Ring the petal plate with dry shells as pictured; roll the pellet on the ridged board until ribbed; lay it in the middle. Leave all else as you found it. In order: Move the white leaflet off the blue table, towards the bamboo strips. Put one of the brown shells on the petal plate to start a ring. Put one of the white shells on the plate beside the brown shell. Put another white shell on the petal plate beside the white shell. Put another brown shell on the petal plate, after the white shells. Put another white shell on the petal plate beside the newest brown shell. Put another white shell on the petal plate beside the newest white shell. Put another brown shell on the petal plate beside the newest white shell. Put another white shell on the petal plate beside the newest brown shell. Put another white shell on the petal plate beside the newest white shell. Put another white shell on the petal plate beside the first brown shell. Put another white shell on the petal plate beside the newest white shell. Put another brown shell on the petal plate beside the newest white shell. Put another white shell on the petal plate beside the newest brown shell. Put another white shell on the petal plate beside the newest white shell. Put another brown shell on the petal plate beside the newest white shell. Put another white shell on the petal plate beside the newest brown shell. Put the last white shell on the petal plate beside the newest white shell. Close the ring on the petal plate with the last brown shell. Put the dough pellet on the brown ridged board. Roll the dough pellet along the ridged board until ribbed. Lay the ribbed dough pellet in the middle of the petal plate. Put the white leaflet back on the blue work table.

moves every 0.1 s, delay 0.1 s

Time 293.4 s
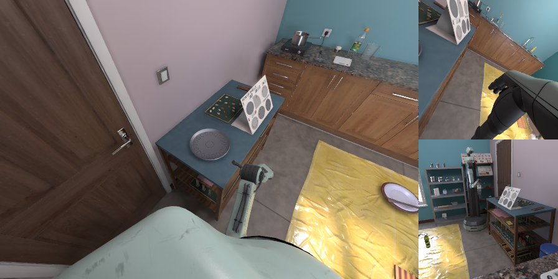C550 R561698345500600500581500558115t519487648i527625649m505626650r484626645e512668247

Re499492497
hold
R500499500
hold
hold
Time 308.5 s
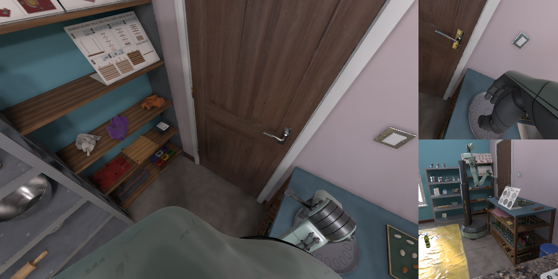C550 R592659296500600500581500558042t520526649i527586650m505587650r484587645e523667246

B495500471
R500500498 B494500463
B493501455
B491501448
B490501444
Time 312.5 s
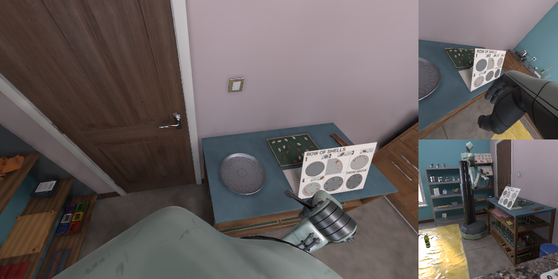C550 R592659296500600500581500558042t520526649i527586650m505587650r484587645e523667246

B499500557
B499500560
B500500562
B500500563
B500500562
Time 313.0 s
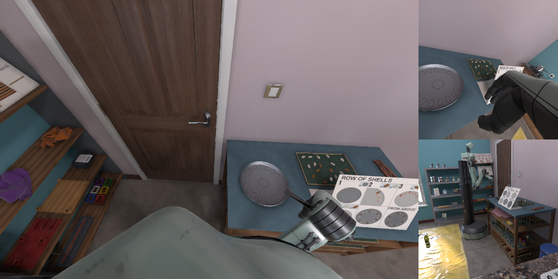C550 R592659296500600500581500558042t520526649i527586650m505587650r484587645e523667247

B500500559
B500500555
B500500549
B500500543
B500500535
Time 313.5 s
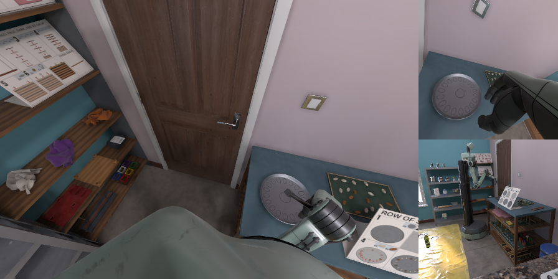C550 R592659296500600500581500558042t520526649i527586650m505587650r484587645e523667247

B500500525
B500500515
R501500499 B499500505
B495500492
B489500478
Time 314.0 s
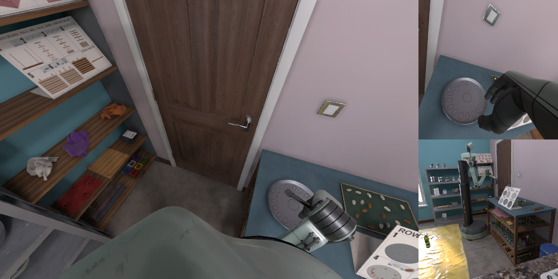C550 R592659296500600500581500558042t520526649i527586650m505587650r484587645e523667246

R499500498 B484500469
B485500471
B491500483
B497500491
B499500485
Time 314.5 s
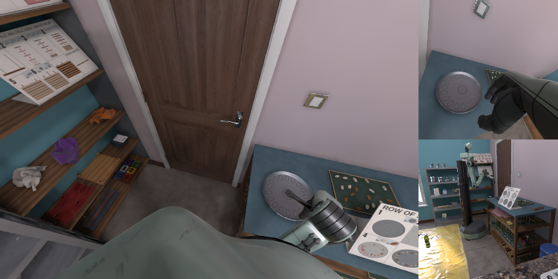C550 R592659296500600500581500558042t520526649i527586650m505587650r484587645e523667247

B499500472
R500499498 B497500460
B495500451
B495500446
B495500444
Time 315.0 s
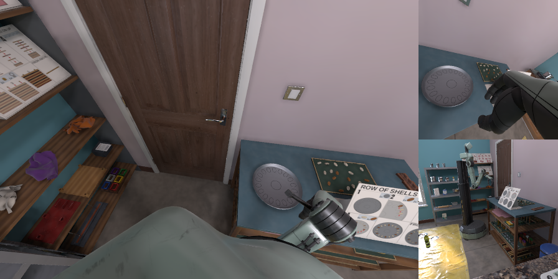C550 R592659296500600500581500558042t520526649i527586650m505587650r484587645e523667247

B495500446
B496500452
B497500460
B498500471
B499500485
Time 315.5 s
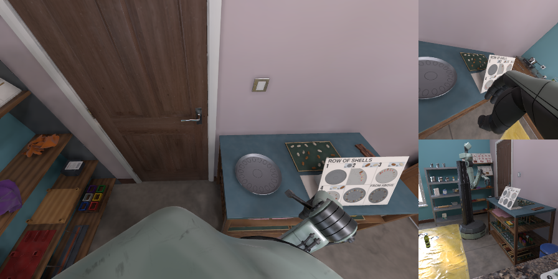C550 R592659296500600500581500558042t520526649i527586650m505587650r484587645e523667247

R500500502 B502500492
B510500485
B520499471
B527499461
B527499462
